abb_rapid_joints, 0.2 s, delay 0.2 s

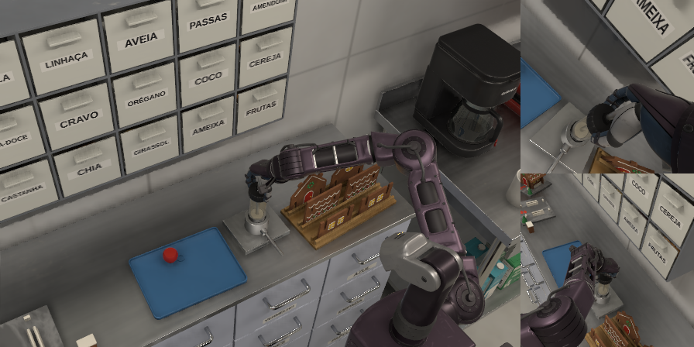R joints 119 24 -125 92 79 -51 72, 596 -66 162, 0 0 -100, 100 3 0, 47, tips 12 9 105, 20 68 105, 4 69 105, -8 33 50, -18 33 45. Torso joints 705. Base. Camera -207 556 1322, 54 -42 -73, -56 -83 6
MoveAbsJ [118.8,24.4,-125.1,92.1,79.3,-51.2,72.4], vmax, fine, tool0;
g_MoveTo 46.7;
Set_thumb [12.5,9.2,104.6];
Set_index [20.0,68.3,105.1];
Set_middle [4.3,68.7,105.3];
Set_ring [-8.1,33.4,50.3];
Set_little [-17.7,33.2,45.3];
Set_torso [704.7];
Set_base [0.0,0.0,0.0];

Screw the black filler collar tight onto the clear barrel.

MoveAbsJ [117.0,8.6,-126.6,77.7,88.6,-79.8,112.3], vmax, fine, tool0;
g_MoveTo 31.7;
Set_thumb [15.1,39.8,97.5];
Set_index [18.3,51.7,102.2];
Set_middle [4.4,51.9,101.1];
Set_ring [-8.1,34.0,48.2];
Set_little [-17.7,34.5,43.4];
